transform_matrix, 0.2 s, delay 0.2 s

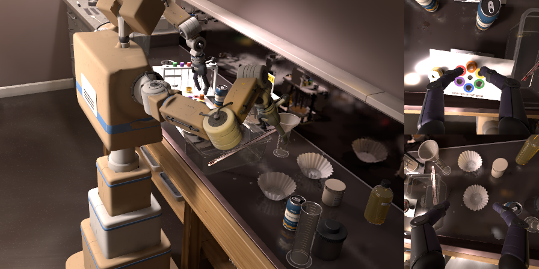R 415 -421 309, 54 17 -82, 3 -98 -18, 84, tips 0 -51 146, 0 50 146. L 434 150 219, 21 1 -98, 9 -100 1, 31, tips 0 24 146, 0 -24 147. Base. Camera -487 -1451 1059, 44 75 -50, 88 -47 7
right matrix: 0.840 0.026 0.542 0.415 -0.078 -0.982 0.169 -0.421 0.537 -0.185 -0.823 0.309; gripper: 0.084; thumb: 0.000 -0.051 0.146; index: 0.000 0.050 0.146
left matrix: 0.974 0.090 0.206 0.434 0.090 -0.996 0.012 0.150 0.207 0.007 -0.978 0.219; gripper: 0.031; thumb: 0.000 0.024 0.146; index: 0.000 -0.024 0.147
base: 0.000 0.000 0.000

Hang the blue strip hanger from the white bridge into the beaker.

right matrix: 0.840 0.026 0.542 0.415 -0.079 -0.982 0.170 -0.421 0.537 -0.185 -0.823 0.309
left matrix: 0.978 0.082 0.194 0.433 0.084 -0.996 -0.004 0.153 0.193 0.020 -0.981 0.227; gripper: 0.033; thumb: 0.000 0.025 0.146; index: 0.000 -0.025 0.147
